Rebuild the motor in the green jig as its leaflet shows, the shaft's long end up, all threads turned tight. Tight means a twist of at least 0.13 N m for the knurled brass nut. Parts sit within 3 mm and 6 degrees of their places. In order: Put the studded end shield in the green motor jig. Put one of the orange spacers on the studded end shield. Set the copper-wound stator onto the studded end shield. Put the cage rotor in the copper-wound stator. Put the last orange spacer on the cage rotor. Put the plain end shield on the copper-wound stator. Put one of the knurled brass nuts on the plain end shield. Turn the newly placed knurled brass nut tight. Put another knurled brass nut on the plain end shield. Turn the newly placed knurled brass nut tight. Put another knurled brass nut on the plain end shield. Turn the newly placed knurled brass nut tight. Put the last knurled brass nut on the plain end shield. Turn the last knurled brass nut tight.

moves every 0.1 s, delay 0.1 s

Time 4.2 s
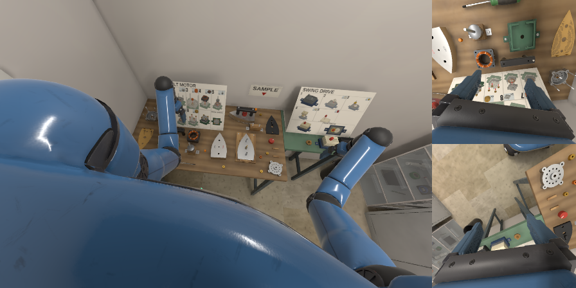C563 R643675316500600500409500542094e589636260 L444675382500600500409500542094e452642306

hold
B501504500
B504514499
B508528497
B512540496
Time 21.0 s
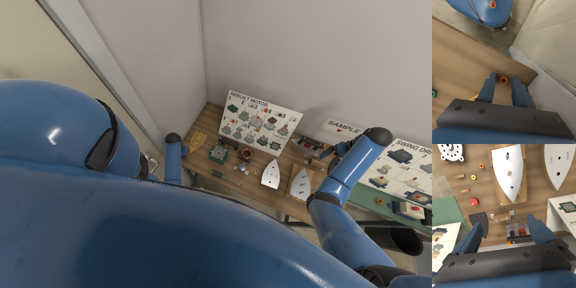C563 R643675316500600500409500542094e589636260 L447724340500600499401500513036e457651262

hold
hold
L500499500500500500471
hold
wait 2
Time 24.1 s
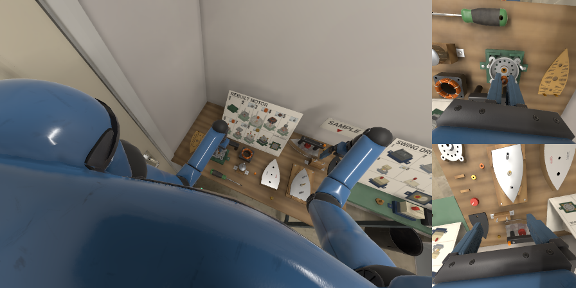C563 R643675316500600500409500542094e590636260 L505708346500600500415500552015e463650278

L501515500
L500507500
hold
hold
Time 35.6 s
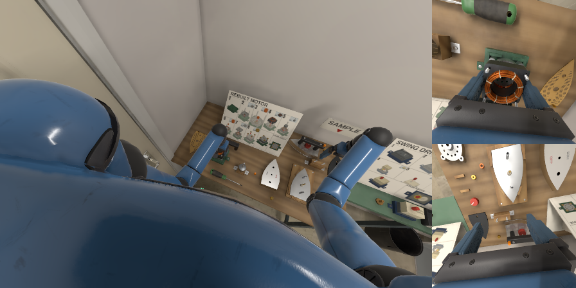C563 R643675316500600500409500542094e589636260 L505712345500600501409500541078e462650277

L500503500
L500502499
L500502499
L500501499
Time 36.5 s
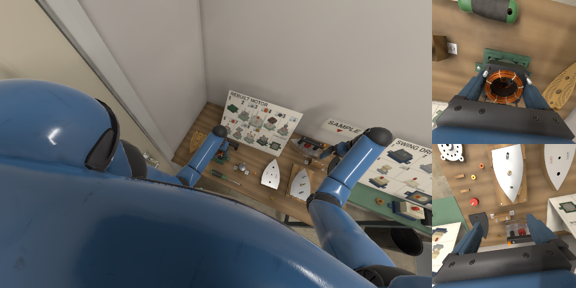C563 R643675316500600500409500542094e589636260 L505714345500600500409500541078e462650277

hold
L500500499500500500516
hold
hold
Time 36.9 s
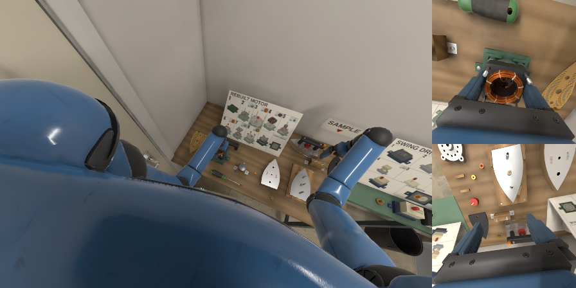C563 R643675316500600500409500542094e590636260 L505714346500600500409500541078e463650278

hold
hold
hold
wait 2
R488501500500499500500 L500491500
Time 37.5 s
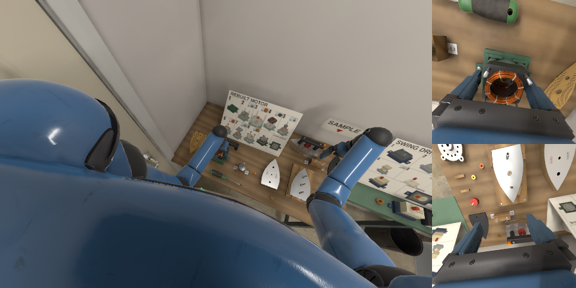C563 R643675316500600500409500542094e589636260 L505714345500600500409500541094e462650277

R474503501500498500460 L499482500
R459505502500496500460 L499471500
R448506502500494500460 L497462499500502500500
R443507502500494500460 L486459497500511500500
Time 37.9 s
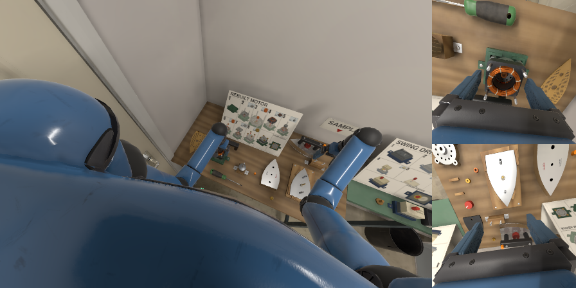C563 R629677317500600500407500537083e579641256 L505704345500600501409500541094e462650277

R443507502500493500460 L473463493500519500500
R444508502500492500471 L459477489499522501500
R445509502500492501500 L448490487499521501500
R444508502500491501500 L444496486500519500500
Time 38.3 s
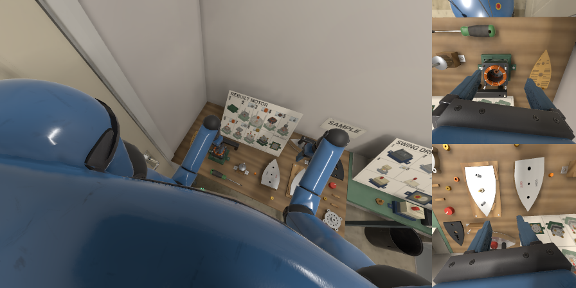C563 R604681318501600500404501527052e567646249 L491691342500600500424500565094e457651270

R443506502500490501500 L443497486500517501500
R444506502500490501500 L443498486500516501500
R444506502500490500500 L445498486500514501500
R444506502500489500500 L451498488500511501500
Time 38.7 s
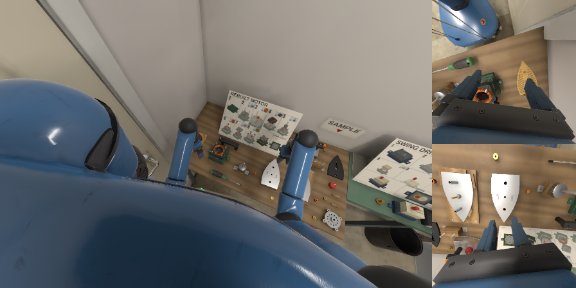C563 R580684319501600500401501512032e559648244 L466690336501600500443500582094e456650258

R445507503500488501500 L459499490500509501500
R445508503500488501500 L470500492500507501500
R445508502500489501500 L479499495500504501500
R451507502500490501500 L489500497
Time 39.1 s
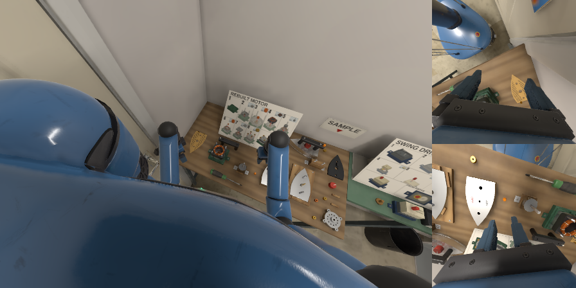C563 R552687320501600500400501492032e554649243 L449689332501600501453500588094e458650255

R460507502500492501500
R474509502500495501500
R486510501
R495507501500499501500
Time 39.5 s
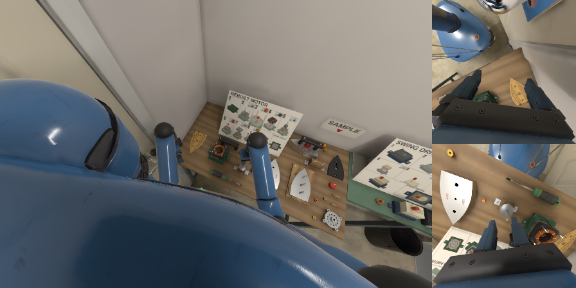C563 R539691320500600500401500484032e551649243 L449689332500600500453500588094e458650255

R499502500
hold
hold
R500507500
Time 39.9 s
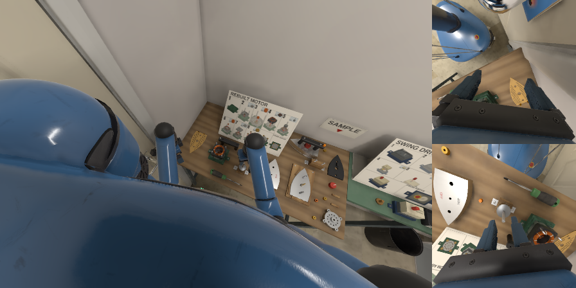C563 R539692320500600500401500484032e551649243 L448689332500600500453500588094e458650255

R500515500
R500520499
R500523499
R500522500
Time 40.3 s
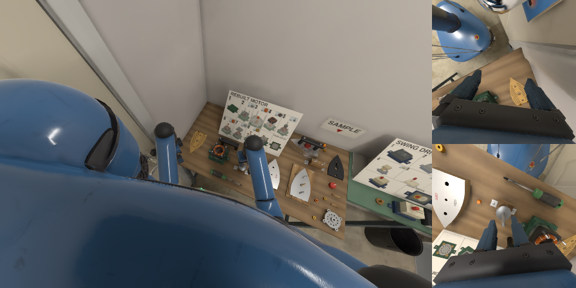C563 R539699320500600500401500484032e551649242 L448689332500600500453500588094e458650255

R500517500
R500511500
R500507500
hold
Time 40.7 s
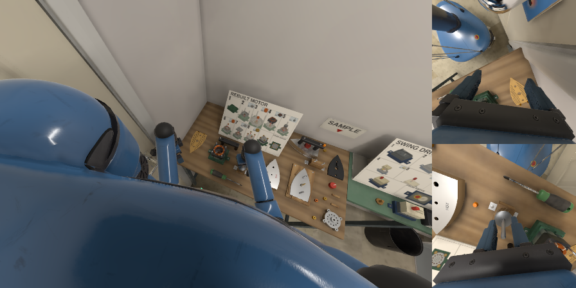C563 R539706320500600500401500484032e552649242 L448689332500600500453500588094e458650255

hold
R500499500500500499468
hold
hold
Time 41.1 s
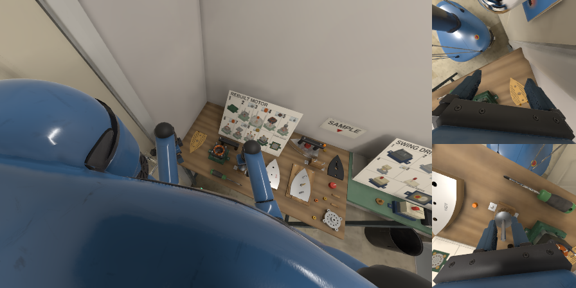C563 R539706320501600500401501484032e551649242 L448689332500600500453500588094e458650255

R500500500
hold
hold
hold
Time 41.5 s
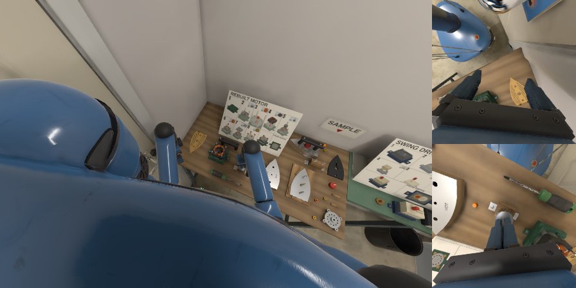C563 R539706320501600500401500484007e551649242 L448689332500600500453500588094e458650255

hold
R500490500
R500479500
R499465500
R497455502
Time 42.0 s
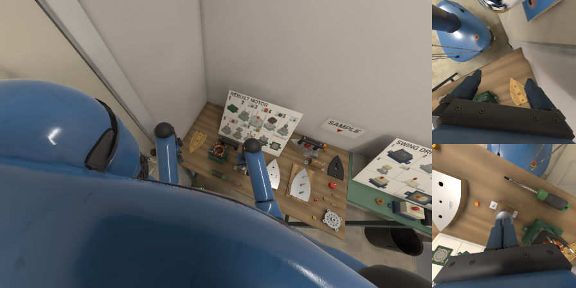C563 R539698320501600500401501484007e551649242 L448689332500600500453500588094e458650254

R485454511500497500500
R471460522500493500500
R460469531500491500500
R454479535500491500500 L499500501
